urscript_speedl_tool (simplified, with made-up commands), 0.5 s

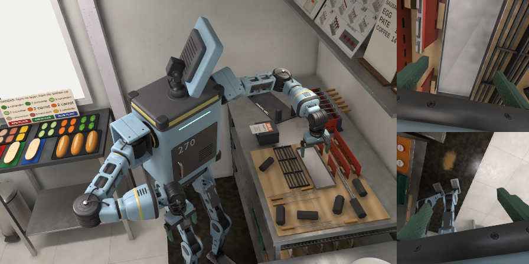R -207 1203 939, 0 100 0, -76 0 -65, 110. L 423 1246 1372, 0 100 1, -99 0 -11, 110. Base. Camera 1337, -7 61 79, 99 12 0

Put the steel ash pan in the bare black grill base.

right: speedl(in_tool([0.000, 0.000, 0.000, 0.00, 0.00, 0.00]), a=5)
right: rq_move(0)
left: speedl(in_tool([0.000, 0.000, 0.111, 0.00, 0.00, 0.00]), a=5)
left: rq_move(0)
set_base([0.000, 0.000, 0.000])
